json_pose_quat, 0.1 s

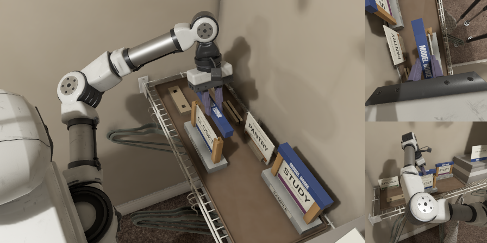R 653 149 1211, -3 -36 -93, -99 11 -1, 23. Base. Camera 297 -309 1833, 32 56 -76, 87 -49 0
{"arm": {"position": [0.653, 0.149, 1.211], "rotation": [0.135, 0.654, -0.734, 0.128], "gripper": 0.023}, "base": [0.000, 0.000, 0.000]}

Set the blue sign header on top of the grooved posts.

{"arm": {"position": [0.642, 0.150, 1.209], "rotation": [0.137, 0.651, -0.736, 0.124], "gripper": 0.000}}
